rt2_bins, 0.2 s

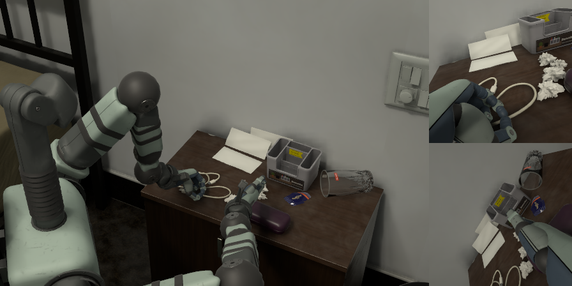R 506 185 142, -15 99 7, 87 16 -47, 25, tips 46 87 63, 22 121 81, 4 129 86, -15 122 82. L 447 279 13, 47 -34 -82, -58 -82 1, 0, tips 15 -31 91, 17 -42 92, 5 -37 56, -8 -35 50. Camera 101 -938 1171, 24 76 -61, 95 -30 0

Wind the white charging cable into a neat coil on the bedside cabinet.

0 128 128 128 128 128 128 177 128 128 128 128 128 128 128 128 128 128 128 128 128 128 128 128 128 128 255 128 128 128 128 128 128 128 128 128 128 128 128
